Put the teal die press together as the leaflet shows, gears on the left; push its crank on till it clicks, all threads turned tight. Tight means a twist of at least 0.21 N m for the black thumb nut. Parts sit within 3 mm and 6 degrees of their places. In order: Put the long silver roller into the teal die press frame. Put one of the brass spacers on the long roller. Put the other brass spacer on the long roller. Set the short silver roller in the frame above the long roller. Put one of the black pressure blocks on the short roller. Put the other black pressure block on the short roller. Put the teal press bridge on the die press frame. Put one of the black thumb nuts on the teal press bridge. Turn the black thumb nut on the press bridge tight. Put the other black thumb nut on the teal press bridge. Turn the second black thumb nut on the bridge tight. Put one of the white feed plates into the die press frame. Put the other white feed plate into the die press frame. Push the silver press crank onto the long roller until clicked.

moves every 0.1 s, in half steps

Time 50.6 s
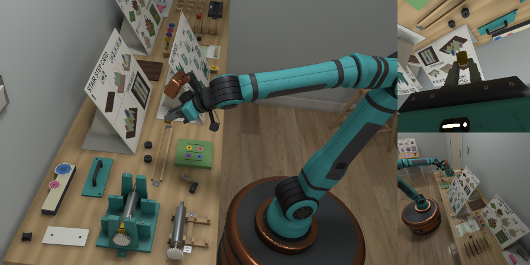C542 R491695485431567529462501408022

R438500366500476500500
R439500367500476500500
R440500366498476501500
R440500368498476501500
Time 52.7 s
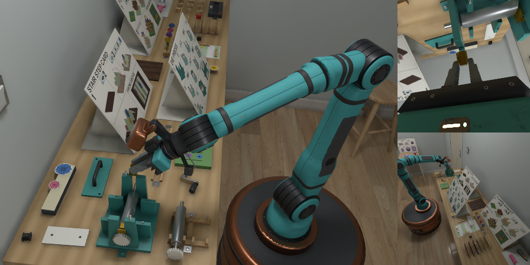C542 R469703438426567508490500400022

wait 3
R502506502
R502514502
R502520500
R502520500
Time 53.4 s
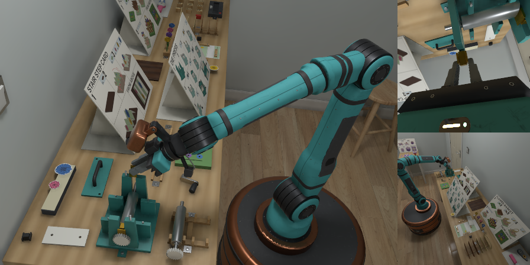C542 R469705438426567508490501400022

R502524500
R502530502
R502538502
R502546502
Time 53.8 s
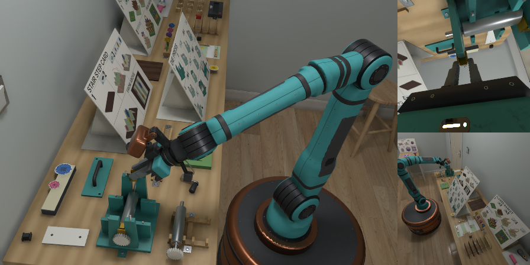C542 R469711438426567508490500400022

R502552500500500498500
R500552500
R502544500
R502532502
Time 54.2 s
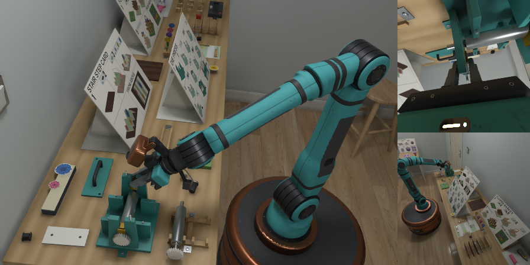C542 R469719438427568508490500400022

R502516502
R502506502
hold
hold
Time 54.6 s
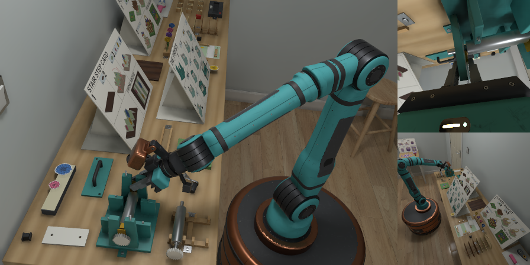C542 R469722438427567507490500400022

hold
R502500500500500500510
R502500500500500500509
hold
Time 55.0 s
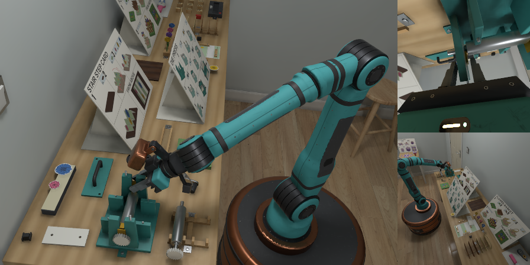C542 R469722438427567508490500400031

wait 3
R500472502
R502446502
R502420502
R506412497500496500500
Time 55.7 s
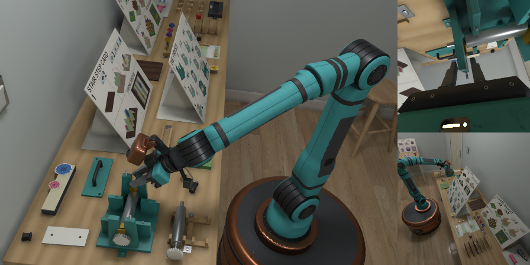C542 R469715438426567508490500400031

R513426493500484496500
R523446486499470494500
R531468482500458494500
R536484479500454494503
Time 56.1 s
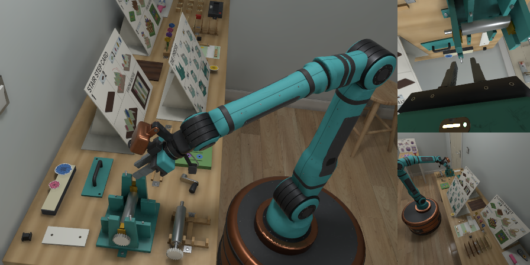C542 R471706437428569500501501400031

R537494480500452494500
R537498478501450494500
R538500479501450492500
R539498479502450492505
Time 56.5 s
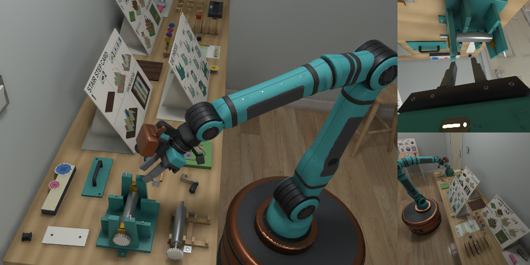C542 R478705433435572478532501405034

R541498480503450492500
R541498480503450493500
R541500481504450493500
R540500480504450493505
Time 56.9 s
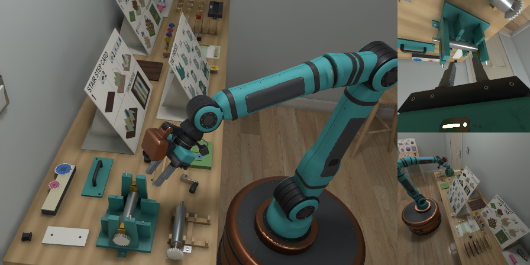C542 R485705429446576463558501418039

R540502482505450493500
R541504482505452494500
R543508483506452494500
R542512484506452495505
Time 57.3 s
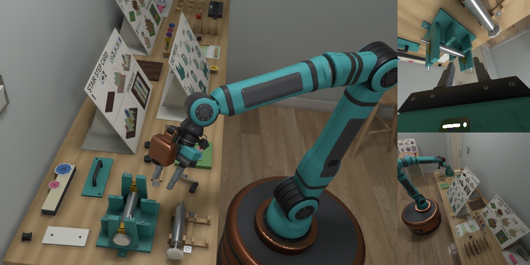C542 R491706426461579452578501438044

R542520485506450495500
R541526486507450496500
R543536487507450496500
R542546486507452497503
